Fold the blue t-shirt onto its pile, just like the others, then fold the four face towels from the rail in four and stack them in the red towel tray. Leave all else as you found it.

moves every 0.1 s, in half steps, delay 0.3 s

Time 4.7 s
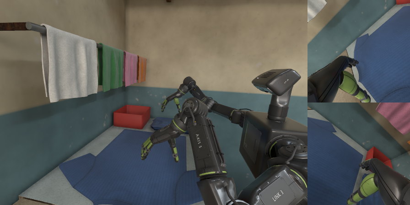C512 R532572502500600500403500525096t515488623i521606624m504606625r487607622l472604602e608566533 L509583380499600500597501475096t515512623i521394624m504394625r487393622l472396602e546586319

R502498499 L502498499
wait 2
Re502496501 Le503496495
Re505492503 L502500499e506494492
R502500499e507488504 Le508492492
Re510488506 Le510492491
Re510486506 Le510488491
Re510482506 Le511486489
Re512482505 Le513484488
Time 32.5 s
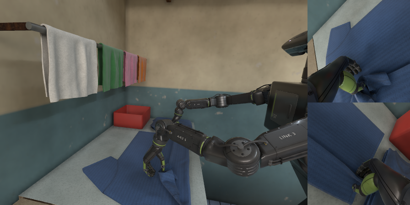C512 R549619516542591492411542518031t515524625i521570626m505570625r487570622l473572609e626555520 L508618409537593492591463481031t515476624i521430626m504431625r488430621l472428609e567565353

R494492500502500506500 L505478497502500508500t500507500i500493500m500492500r500492500l500492500
R490488501503502510500m500502500 L507468496504500514500m500493500
R486486504503502512500 L509464495504500515500
R483482505502500514500 L511466495503500518500r500499500
R480480503502500516500 L515470494503500520500
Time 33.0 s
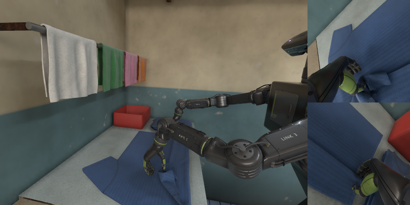C512 R547618516538592492410539519036t515521625i521572626m504572626r487573622l473575609e627555521 L508614409531595494593469480042t515482624i521425626m504424625r488423621l472421609e567565349

R480480503504500515500 L525476491505500519500
R480478503504500515500 L537482490504500515500
R482476503504500514500 L544488488504500514500
R482476503504500514500 L548490487504500514500
R478476504504500515500 L550496487503500512500
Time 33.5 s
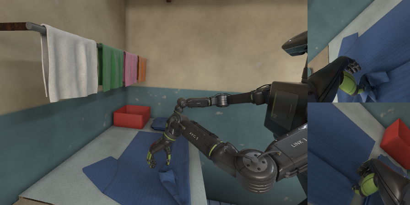C512 R541613518525597495405525520036t515521625i521573626m504572625r487573622l473575609e628554522 L513607408514599497597486479045t515483624i521424626m504423625r488422621l472421609e570568338

R474476505504500515500 L548502487503500510500
R469478502502500516500 L544512488502500508500
R467480501502500516500 L538520488500500506500
R469484500504500514500 L525526491499500504500
R473486499503500512500 L509528495501500502500
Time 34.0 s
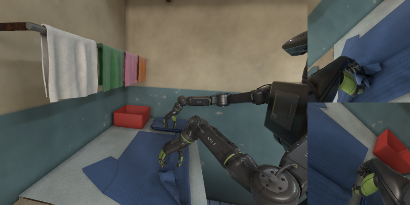C512 R533608519511599497403512521036t515521625i521573626m504572625r487573622l473575609e628553522 L525608405502600500598498479045t515483624i521424626m504423625r488422621l472421609e575573328

R477490498503500510500 L503532497
R483492498502500506500 L501532498
R489494497501500504500 L502528499
R493496498501500504500 L502518499e502502501
L501508498e500498500
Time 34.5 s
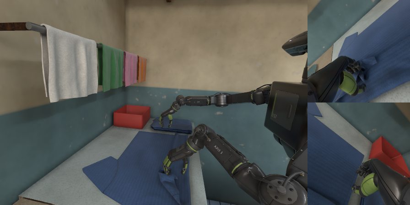C512 R525605520502600499402502521036t515521625i521573626m504572625r487573622l473575609e625554520 L528616404501600500598499479045t515483624i521424626m504423625r488422621l472421609e579577326

R501498498 L501502498e500498500
hold
hold
hold
L501498498
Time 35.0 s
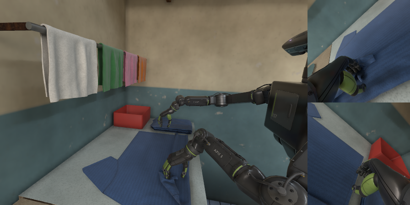C512 R524605520500600500402500521036t515521625i521573626m504572625r487573622l473575609e625553520 L528619404500600500598499479045t515483624i521424626m504423625r488422621l472421609e579577326

Lt500495500i500506500m500505500r500505500l500504500
L499500496501500502500
L498502494t500495500i500506500m500505500r500505500l500504500
L498504492t500496500i500506500m500505500r500505500l501504500
Lt500496500i500507500m500505500r500505500l501505500
Lt500496500i500507500m500505500r500505500l500505500
Lt500496500i500507499m500505500r500505500l500504500
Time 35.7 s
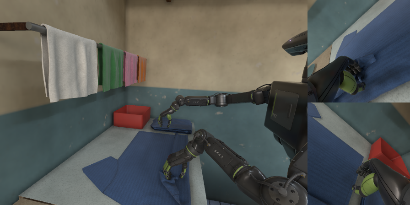C512 R524605520500600500402500521036t515521625i521573626m504572625r487573622l473575609e625554520 L528620403500600500598500479033t515477624i521431626m504429625r488429621l472426609e579578326

Lt500496500i500507499m500505500r500505500l500505500
Lt500496500i500506500m500505500r500505500l500505500
Lt500495500i500505500m500505500r500505500l500505500
L501500498t500495500i500505500m500505500r500505500l500506500
Lt500495500i500506500m500505500r500505500l500506500
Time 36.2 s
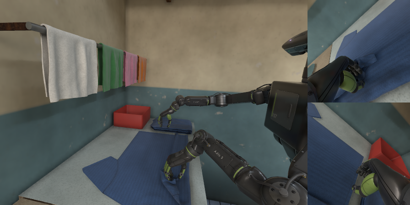C512 R524605520500600500402500521036t515521625i521573626m504572625r487573622l473575609e625554520 L527620403500600500598500479018t515472624i521441626m504437625r488437621l472434609e579578326

Lt500495500i500506500m500505500r500505500l500506500
Lt500495500i500507499m500505500r500505500l500506500
Lt500495500i500507498m500506500r500505500l500506500
Lt500495500m500506500r500505500l500506500
Lt500494499m500506499r500505500l501506500
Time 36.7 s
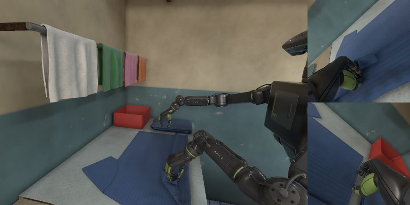C512 R524605520500600500402500521036t515521625i521573626m504572625r487573622l473575609e625554520 L527620403500600500598500479004t515465625i522448626m504444626r488444622l472443610e580578325

Lt500493499m500506499r500505500
Lt500493499r500504500
Lt500493500
Lt500493499i499503499
Lt501491497m501502499
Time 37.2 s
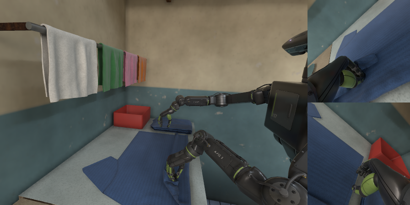C512 R524605520500600500402500521036t515521625i521573626m504572625r487573622l473575609e625554520 L527620403500600500598500479000t515460625i522451625m504452625r487452622l473450610e580578325

Lt502476491i498513495m501506497
Lt504464483i497520491m501509495
L502496499t505462480i496523489m501510495
L499492498
L496488499
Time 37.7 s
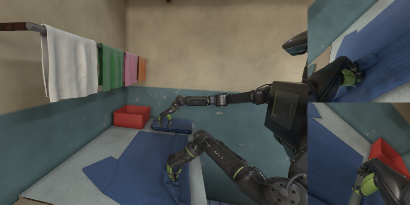C512 R524605520500600500402500521036t515521625i521573626m504572625r487573622l473575609e625554520 L527620403500600500598500479000t514454624i523450626m503454625r488453622l473451610e580578325

L494484500
L494480500
L492476500
L492476500
L491476498
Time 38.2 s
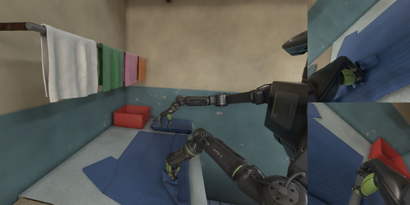C512 R524605520500600500402500521036t515521625i521573626m504572625r487573622l473575609e625554520 L526617403500600500598500479000t514452624i522450625m504454625r488453622l473451610e578576326

L491478498
L492480500
L494482500502500499500t501503501i499501500m500497500r500498500
L496486499t501505501i499499500m500496500r500496500l500496500
L497492497t501504500
